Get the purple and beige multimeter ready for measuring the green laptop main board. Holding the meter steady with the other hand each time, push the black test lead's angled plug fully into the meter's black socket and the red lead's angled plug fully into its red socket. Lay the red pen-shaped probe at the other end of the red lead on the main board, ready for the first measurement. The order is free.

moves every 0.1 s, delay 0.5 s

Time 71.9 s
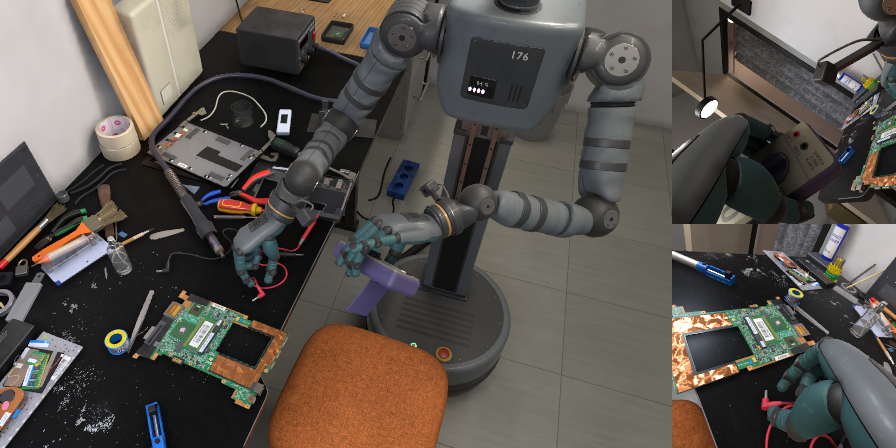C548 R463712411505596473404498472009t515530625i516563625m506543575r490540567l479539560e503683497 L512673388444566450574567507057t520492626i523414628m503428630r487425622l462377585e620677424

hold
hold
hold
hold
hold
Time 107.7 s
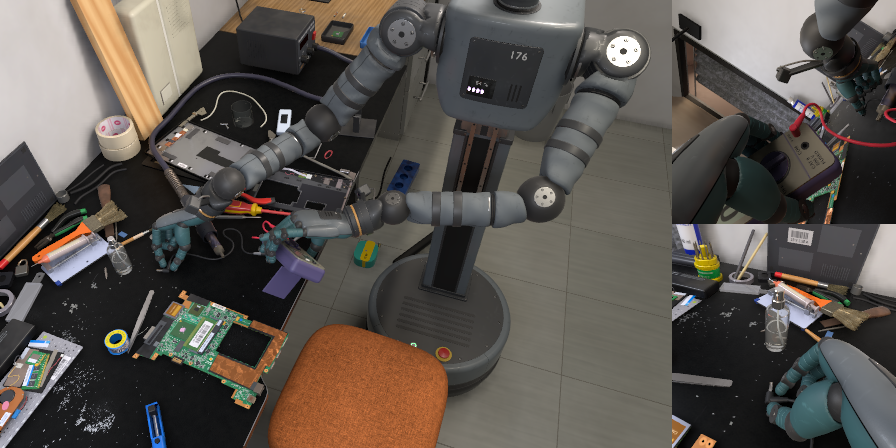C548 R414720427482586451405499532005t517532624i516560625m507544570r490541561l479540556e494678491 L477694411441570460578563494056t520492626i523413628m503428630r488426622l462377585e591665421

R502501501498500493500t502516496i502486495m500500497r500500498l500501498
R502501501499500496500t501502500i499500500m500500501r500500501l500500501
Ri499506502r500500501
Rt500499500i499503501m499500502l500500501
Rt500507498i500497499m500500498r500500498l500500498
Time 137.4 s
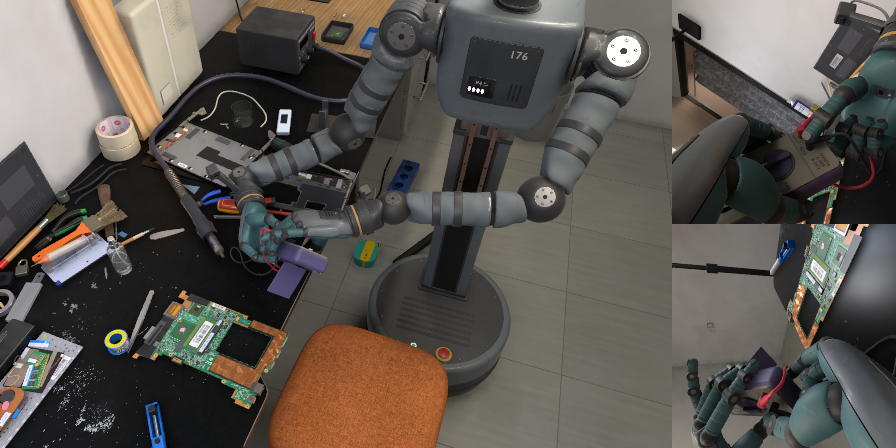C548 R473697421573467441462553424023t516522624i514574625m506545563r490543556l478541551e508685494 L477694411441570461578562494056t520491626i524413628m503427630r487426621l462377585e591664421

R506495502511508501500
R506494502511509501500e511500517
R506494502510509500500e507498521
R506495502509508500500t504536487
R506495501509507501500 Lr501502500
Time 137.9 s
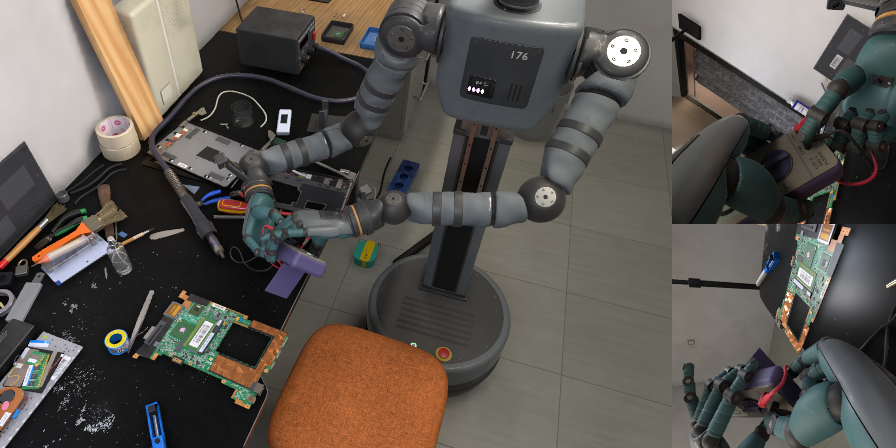C548 R474696422567476429453561436022t516523624i514575625m506545563r490543556l478541551e515687500 L477694411440570461578563494056t520491626i523413628m503427630r487426621l462377585e591664421

R506495501508506501500
R504497500505504500500 Lt499476498r501504499
R503499500502502500500
Rt505535488
Ri507461486
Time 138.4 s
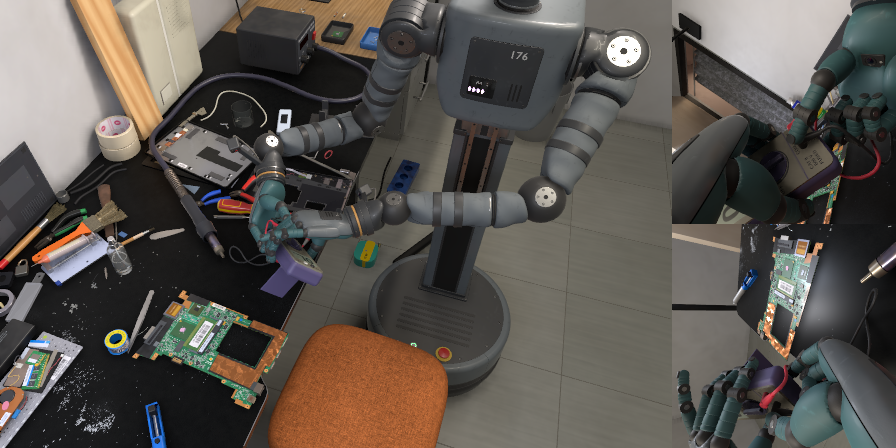C548 R476694422555491417444570456022t514523624i514575625m506545563r490543556l478541551e521687509 L477694411440570461578563494056t521491626i522413628m504427630r487425622l462377585e591664421

hold
hold
hold
hold
Rt505534488i507462487
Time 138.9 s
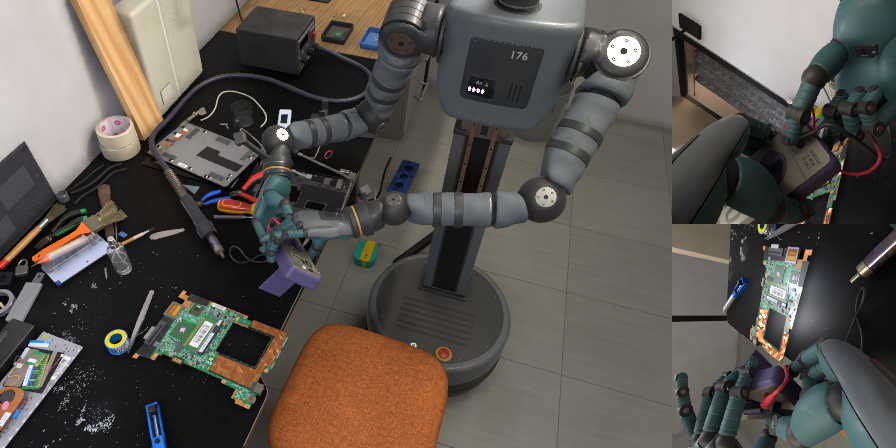C548 R476693423550498413441572464022t514523624i514575625m506545563r490543556l478541551e523687511 L477694411440570462578563494055t522491626i522414628m504428630r488425622l462377585e591664421

hold
hold
hold
Rt505534488
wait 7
Rt505533489i507463487
Rt504523494i505472493m500499503r500499502l500500501
Rt502505499i502491498m500498507r500498506l501498506
Rt502493501i502502500m500500508r500497507l501498507
Rt502491501i501503500m500501507r500499507
Rt501491501i500502500m500500505l500499503
Rt500496500r500500502l500500502
Rr500500501l500500501
Rt500501500r500500501
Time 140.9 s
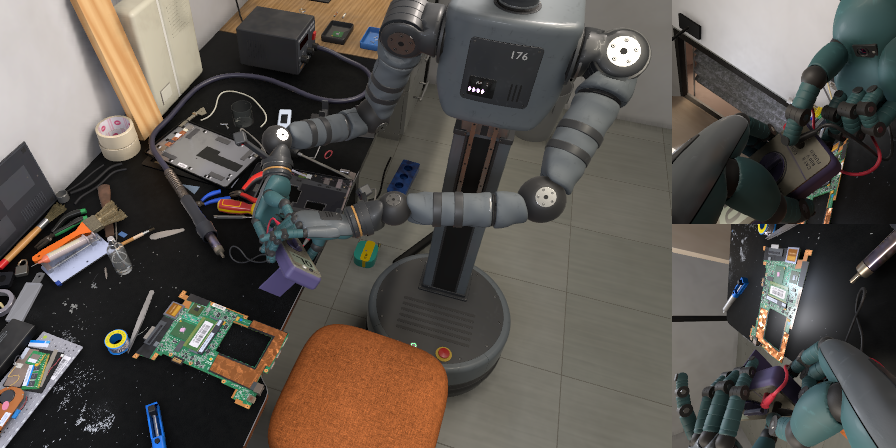C548 R476693423550498413441572464022t514523624i514576626m507543566r490542558l478541553e523687511 L477694411440570461578563494055t521491626i522414628m504428630r488425622l462377585e591664421

hold
R501499501i500498500
R500499503
R498500507i500497499
R494500514
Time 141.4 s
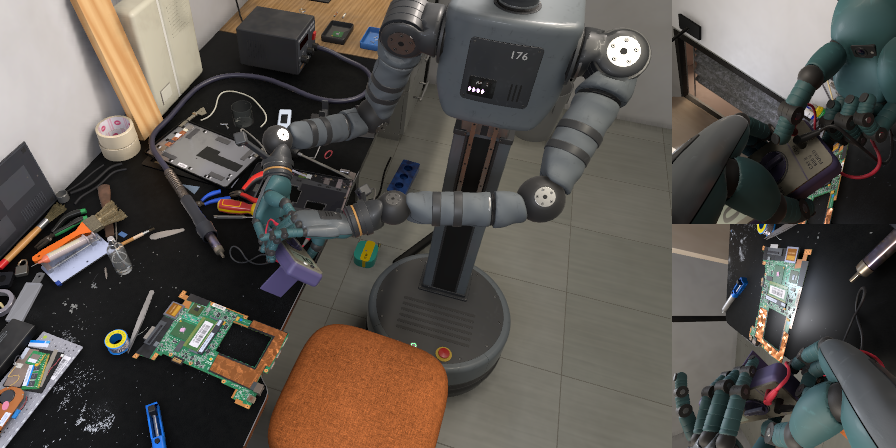C548 R477693422550498413441573465033t515514625i515581626m507543574r490540565l479539559e523687511 L477694411441570461578563494055t522491626i523414628m503428630r488425622l462377585e591664421

R490500520i500497499
R486500527i500496500
R484498532i500499501
R483493533i500501501
R485487529
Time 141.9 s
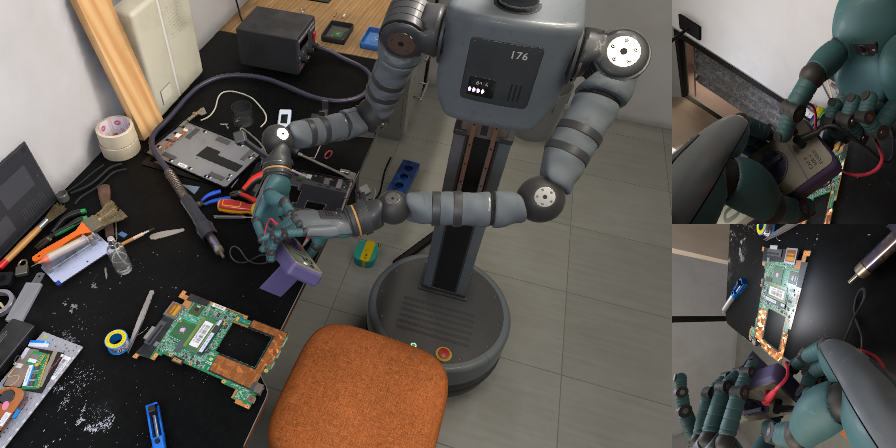C548 R476693424550498413441573465032t515515625i515580626m507543574r490540566l479539559e523687512 L477694411440570461578563494055t522491626i523414628m504428630r488425622l462377585e590664421

R489483523
R493483516
R497489508
hold
hold
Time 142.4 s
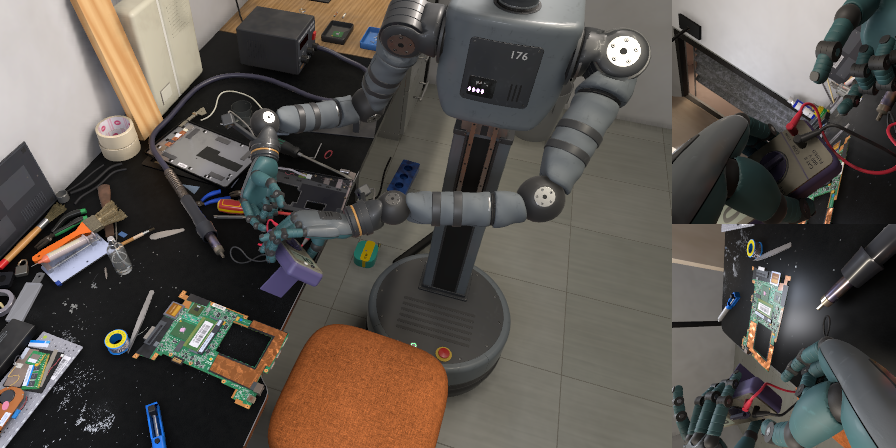C548 R468692438550498413441573465031t515515625i515578626m507543574r490540566l479539559e519684518 L477694411441570460578563494055t522491626i523414628m503428630r488425622l462377585e591665421

hold
hold
R499495498498494506500 L501498501498502499500
R496490496496488511500 L501497501496504498500
R495489495495487513500 L501497501495504497500
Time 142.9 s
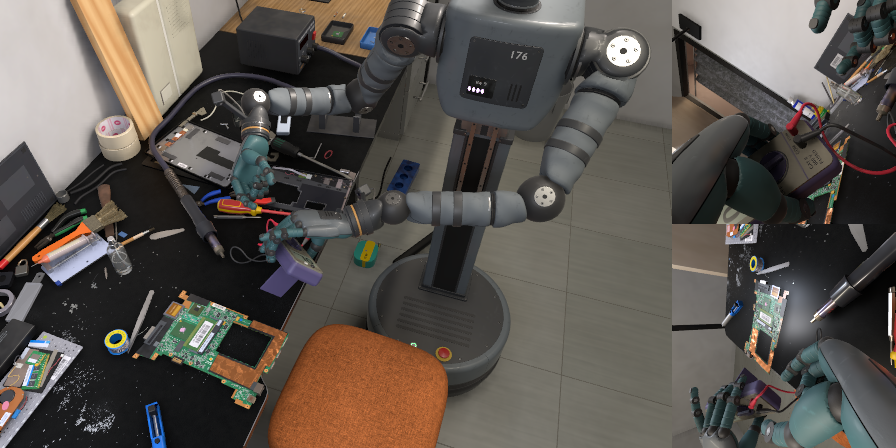C548 R464686445550498413441573465031t515515625i515578626m507543574r490540566l479539559e516681522 L477694411441570460578563494055t522491626i523414628m503428630r488425622l462377585e591665421

R496490495494487513500 L501497501495504496500
R496489495494487513500 L502497501494504497500
R496488495495487513500 L502496501495504497500
R496489495495487513500 L502497501495504497500
R496489495495487513500 L501496501495504497500
R497489495495487513500 L501497502495504497500
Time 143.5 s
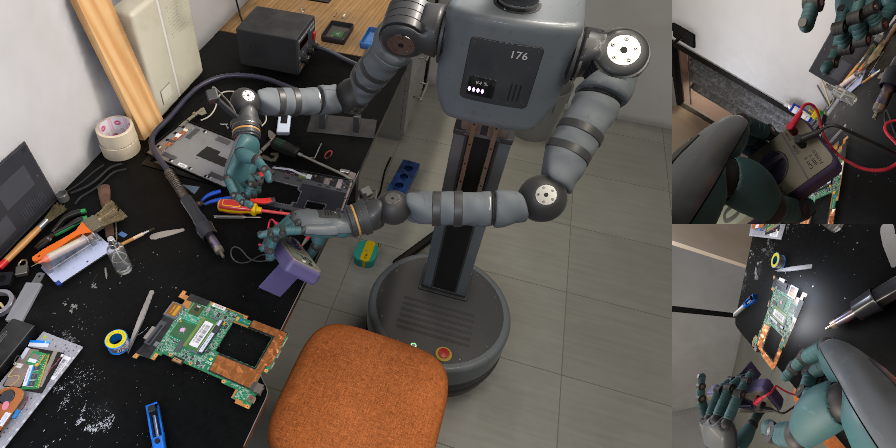C548 R462683444561501421438563453031t515515625i515578626m507543574r490540566l479539559e510680520 L477693411441570460579560488055t522491626i523414628m503428630r488425622l462377585e590662419

R497488496495487513500 L501497502495505497500e496492497
R497489495495487513500 L502496501495504497500
R497488495495487513500 L502496501495504497500
R498488494495487513500 L502497501495504497500e496491498
R499488494495487514500 L501497501495504497500
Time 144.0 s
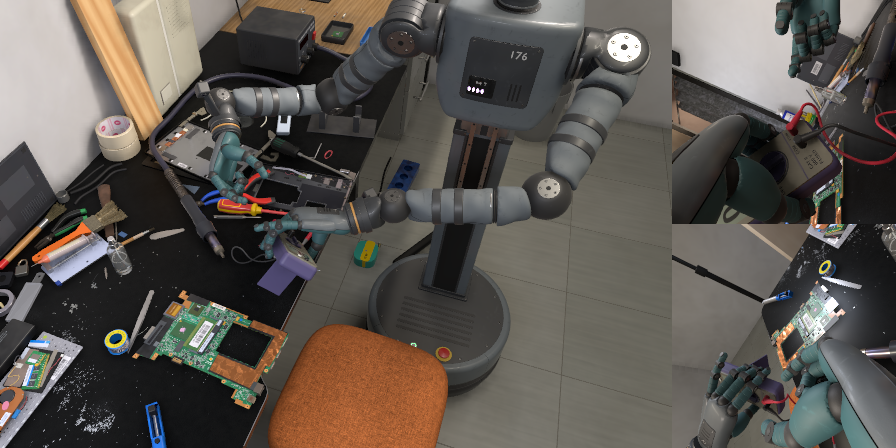C548 R460678441578511438440542432031t515515625i515578626m507543574r490540566l479539559e498676514 L477692411442569457581553476055t522491626i523414628m503428630r488425622l462377585e589656415

R500488493494488514500 L501497501495504497500
R501488492494489514500 L502497501495504496500e495490498
R502488492494489515500 L502497501495504496500
R503488492495489515500 L502496501495504497500
R503488491495489515500 L502496502495504497500
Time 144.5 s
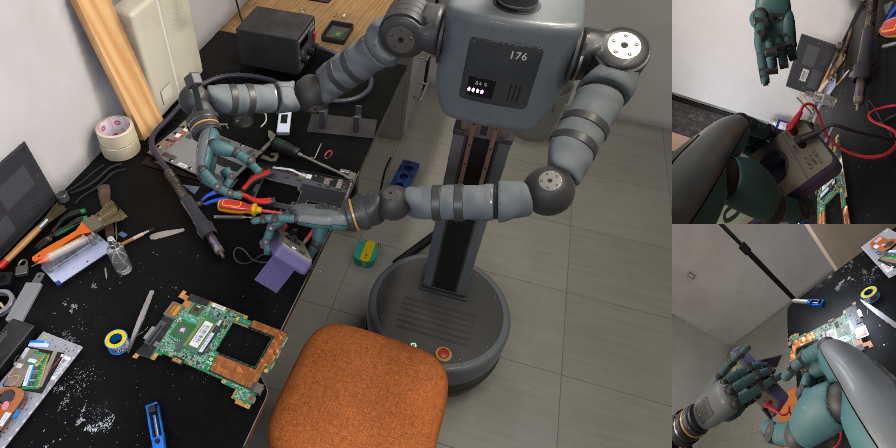C548 R458673439587526457452520415031t515515625i515578626m507543574r490540566l479539559e487669507 L477691411443569455582545465055t522491626i523414628m503428630r488425622l462377585e588651413

R503488491494489515500 L501497502495504497500
R504488492494489515500 L501497501495504497500e495490500
R504488492495490514500 L502497501495504497500
R504488492495490514500e490484492
R504488492494489515500e490482494
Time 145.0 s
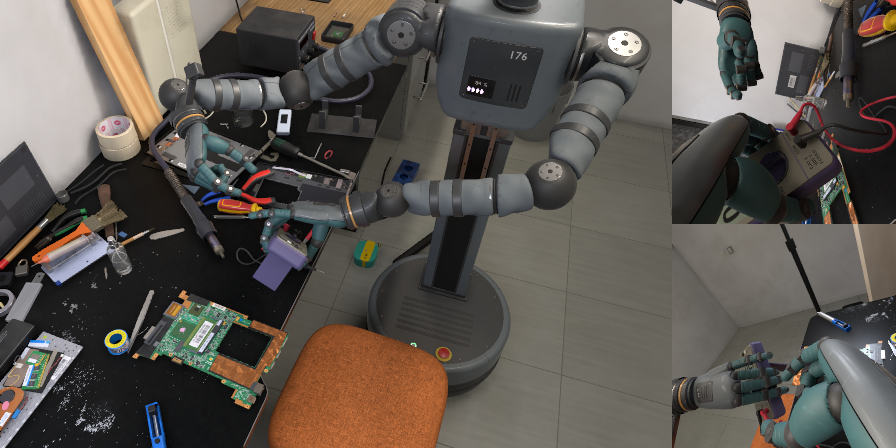C548 R458667435585546473470500405031t515515625i515578626m507543574r490540566l479539559e480663501 L477690411444568453582536455055t522491626i523414628m503428630r488425622l462377585e587646411

R504489492494489515500
R505489492494489515500
R506490491495489515500
R508491491495490515500e494489490
R509492490495490515500e496489496
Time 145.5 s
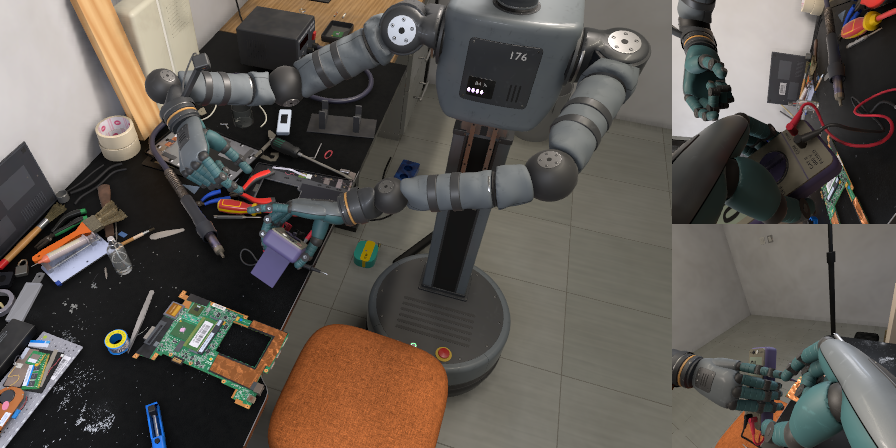C548 R458662430574566484493484402031t515515625i515578626m507543574r490540566l479539559e475656495 L477689411444567451580528447055t522491626i523414628m503428630r488425622l462377585e585640410

R510493490496490515500
R511494490496490516500
R512495489496490516500
R512495489496490515500
R511495489495490515500
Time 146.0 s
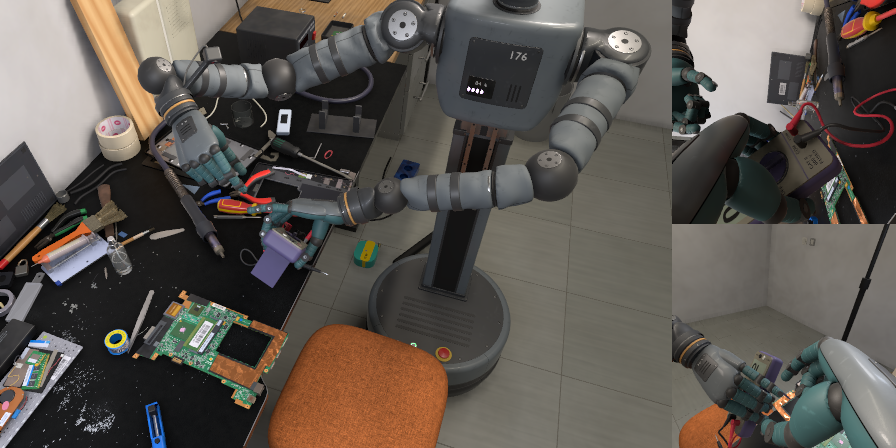C548 R460657425555583490519476405031t515515625i515578626m507543574r490540566l479539559e472650491 L477689411444567451580528447055t522491626i523414628m503428630r488425622l462377585e585640410

R511495490495490516500
R511495490496490516500
R512495490496490516500
R513496490496489515500
R514499491497489515500
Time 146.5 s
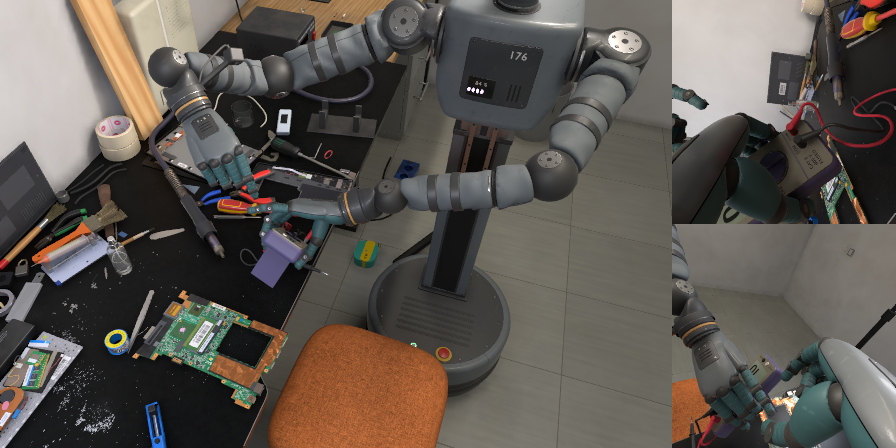C548 R464655419530595492544478413031t515515625i515578626m507543574r490540566l479539559e471646487 L477689411444567451580528447055t522491626i523414628m503428630r488425622l462377585e585640410

R515501492498490516500
R518504493498490516500
R519506494499490516500
R520507494500490516500
R520506494500490516500
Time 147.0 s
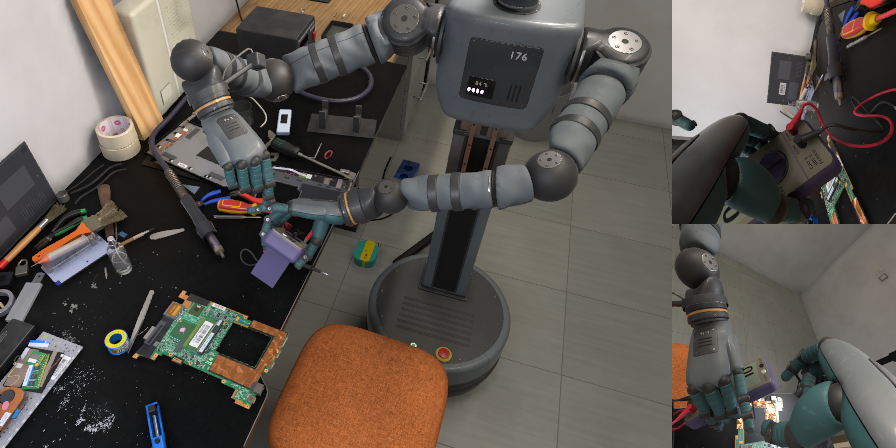C548 R468653412503599487566488426031t515515625i515578626m507543574r490540566l479539559e471645482 L477689411444567451580528447055t522491626i523414628m503428630r488425622l462377585e585640410

R520507494499490516500
R520508494499490516500
R519508494500490516500
R518507494500491515500
R512504497500494509500
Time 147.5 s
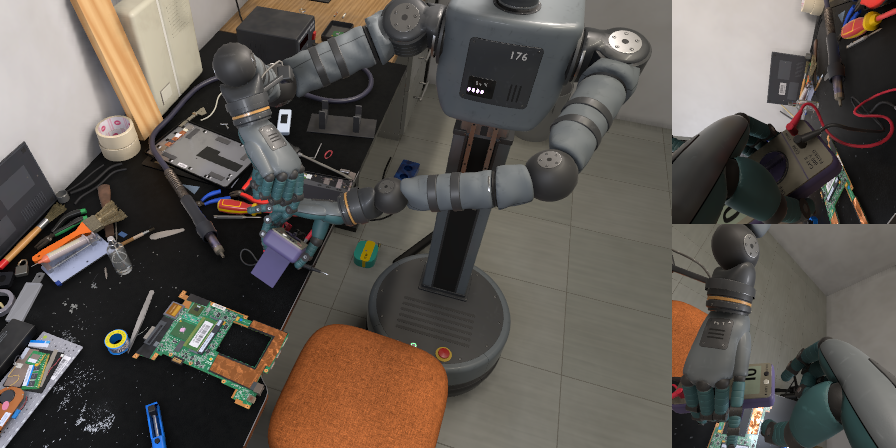C548 R476656408475595482580509440031t515515625i515578626m507543574r490540566l479539559e472646479 L477689411444567451580528447055t522491626i523414628m503428630r488425622l462377585e585640410

R505501500500498503500
R501499501
hold
hold
Rt500497500i500505500m499500504r500500501
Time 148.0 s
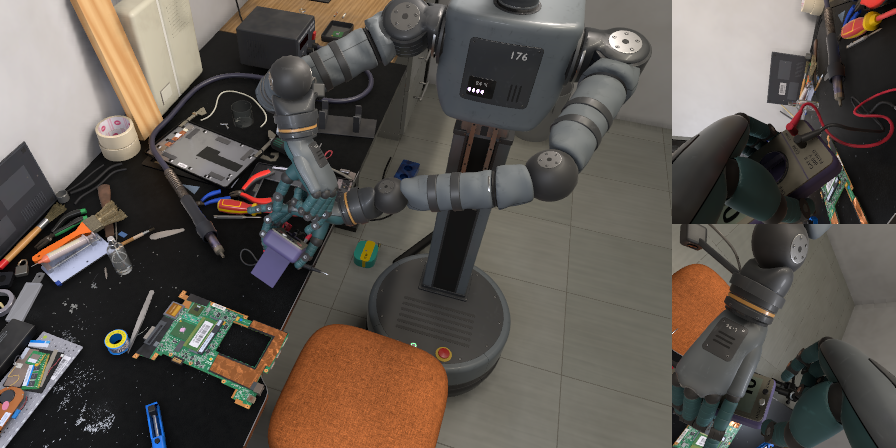C548 R485659404452584474583534455031t515515625i515578626m507543574r490540566l479539559e474647474 L477689411444567451580528447055t522491626i523414628m503428630r488425622l462377585e585640410

Rt500489501i502513501m499503521r500498512l501498505
Rt500480500i504518501m498524542r498512541l501500525
Rt500478498i506521498m498555544r497539553l497523546
Rt500484497i504514497m499552527r496564539l491557539
Rm500538508r499548515l492557518
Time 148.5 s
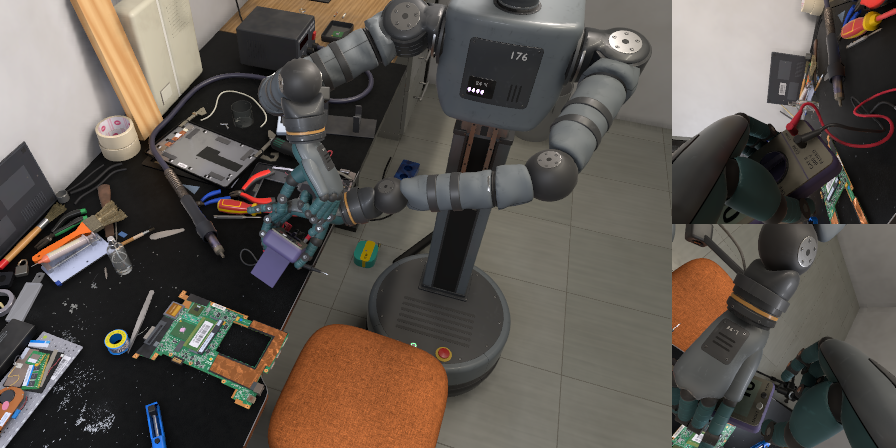C548 R486660403450583474583536457031t515515625i515579626m506543574r490540566l479539559e474647474 L477689411444567451580528447055t522491626i523414628m503428630r488425622l462377585e585640410

Rm500517500r501524501l497537498
Rt500499500r501512498l501516494
Rl501508496
Rl500506497
hold
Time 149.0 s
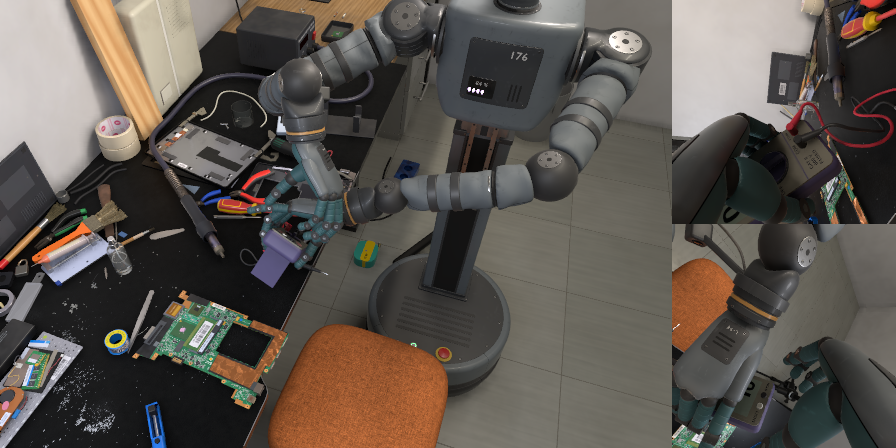C548 R486660403450583474583536457094t515490623i521602625m504595625r487588624l473576610e474647474 L477689411444567451580528447055t522491626i523414628m503428630r488425622l462377585e585640410

hold
hold
hold
hold
hold
hold
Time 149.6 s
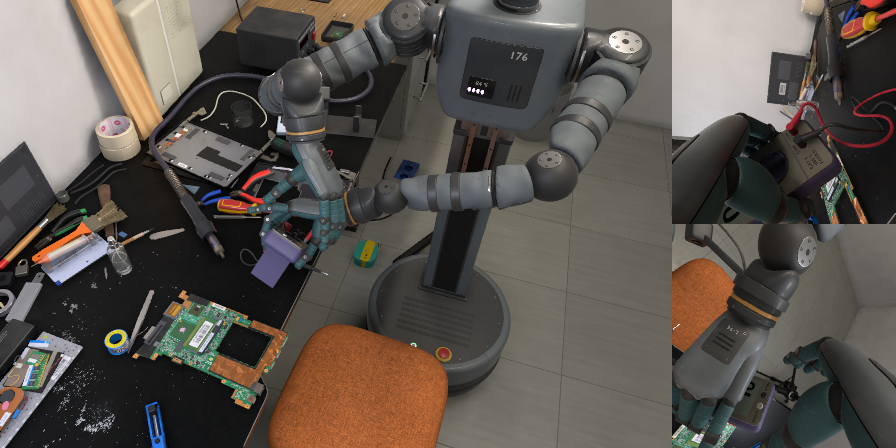C548 R486660403450583474583536457096t515488623i521602625m504606625r488607622l472605602e474647474 L477689411444567451580528447055t522491626i523414628m503428630r488425622l462377585e585640410

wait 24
R498512503500501501500t500505501i500501500m500499500r500499500l500499501
R495524504500502502500t500508501i500497500m500495500r500495500l500496502
R491528502t500507501r500495500l500497502
R489526499500501501500i500496500m500495500r500495500
R489522497t500502500i501500500m500499500r500496500l500498501
R491516497t500507501i500498500m500498500l500497502
R494511497t499500500i500499500m500497500r500498500l500499500
R496508498t500498500l500498501
R499504499
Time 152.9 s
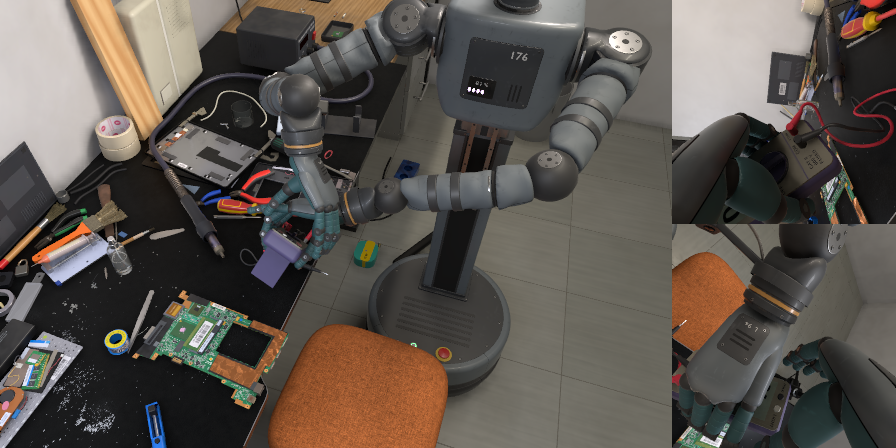C548 R483668404449582475581537455091t515495624i520599626m504602625r488602622l472601604e474650479 L477689411444567451580528447055t522491626i523414628m503428630r488425622l462377585e585640410

R500501500
hold
hold
Rt501508500i500495500m500493500r500493500l500506497
Rt503523500i500483501m500485500r499483501l499507497
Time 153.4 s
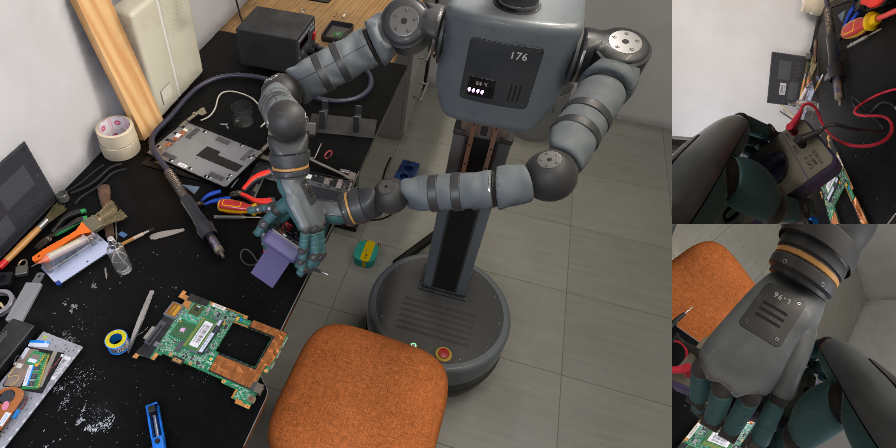C548 R478677402448582475581538455085t515498625i521597626m504598625r488598621l473597606e475652481 L477689411444567451580528447055t522491626i523414628m503428630r488425622l462377585e585640410

Rt504535500i502485501m499489502r500483500l497505497
R502499501t502526501i503492502m498492503r500485500l496505497
Rt502528499i504492502m499492503l496505497 Lr499500500
Rt502533496i505492502m500491502r500490499
Rt500533496i504490502m501489501r501489499l498505497 Lr499500500
Ri502488501m501488500l498505497 Lr499501500
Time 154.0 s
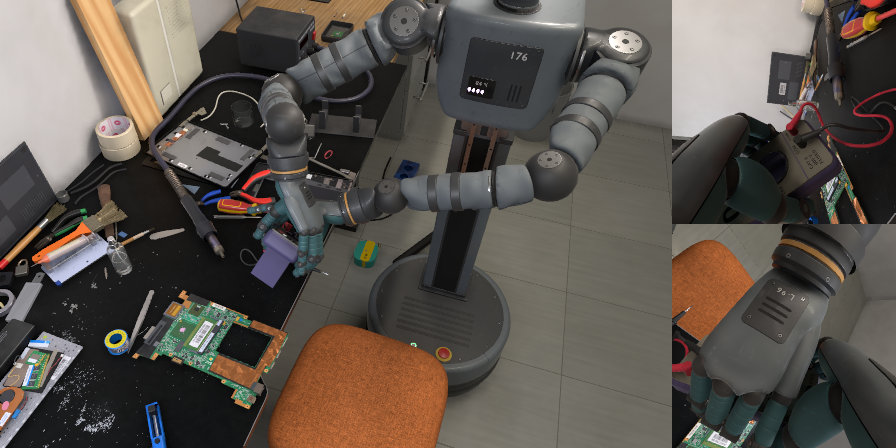C548 R477677402448582475581538455070t516505625i521590626m504590625r487590622l472601604e475652481 L477689411444567451580528447055t522491626i523414628m503428630r488425622l462377585e585640410

R502501501500499500500m500488499l498505497 Lt497476498
R502501501t500534495r500492499l499505496 Lr500502500
hold
hold
Lt493514499i500500501m500486500r500485500
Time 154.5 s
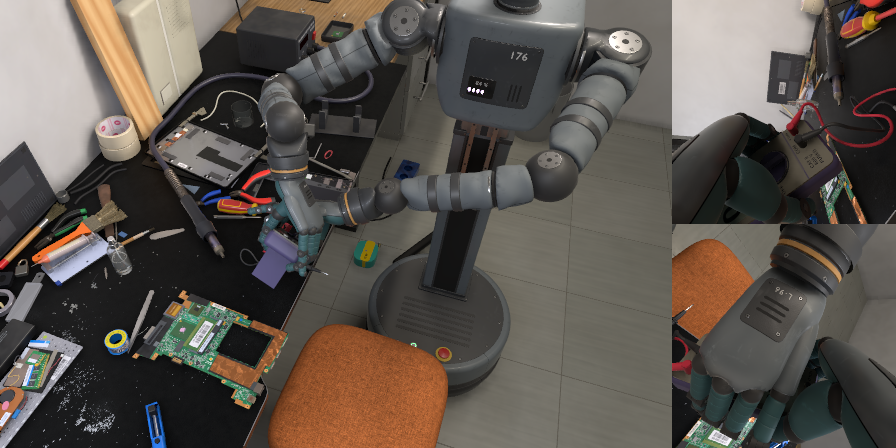C548 R477677402447581475580538455059t518513627i527591628m503581630r487580622l468604603e475652481 L477689411444567451580528447055t523491626i523414628m503428630r487425622l462377585e585641410

Lt493509500i499504501m500482502r500483501
Lt492506500i498502500m501482501r501483500
Lt494500500i498498500m500482500r500485499
L502499499t496496500i498493498m499483498r499489499
Lt497494500i500488497m499487498r499492500
Lt499495501i501487497m500494499r499495500
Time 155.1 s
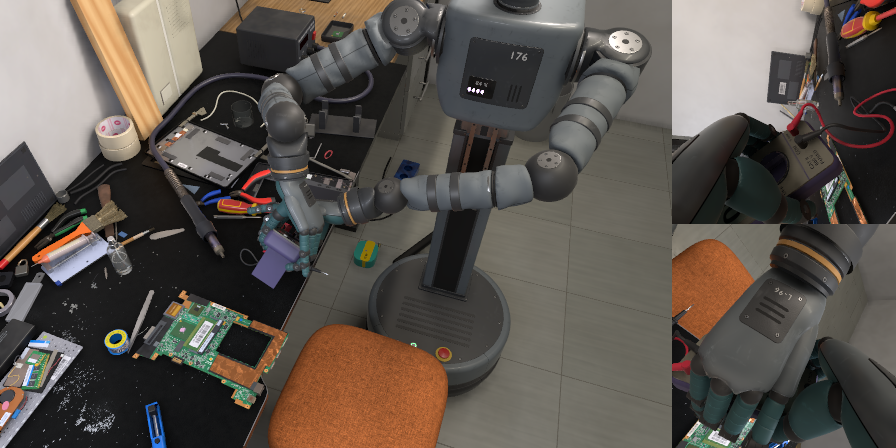C548 R477677402447581475581538455058t518512627i527590628m502580630r487579622l467608600e475652481 L477689411444567451580528447066t521498626i523411629m503422630r487418622l462377585e585641410

Lt500495502i503487497r500496500
Lt502495502i502497499
Lt503495501i501504501
L501500502500501500500t503499499i500506502
Lt503503498i500503501
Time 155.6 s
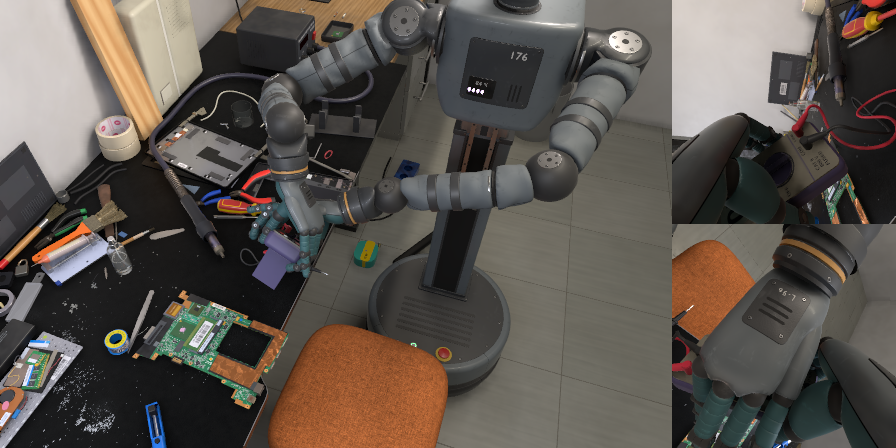C548 R477677402448582475581538455058t518512627i527590628m502580630r487579622l467608600e475652481 L477688411444567451580528447084t516501625i521407628m503396629r486397622l462377585e585641410

Lt503502499i499504501
Lt502496501i500501500
Lt495506499i499494498m500500498r500499500
L509495509t493509498i499490497m500499497r501499500e505503497
L521487523t492510498i499495499m500499498e518507491
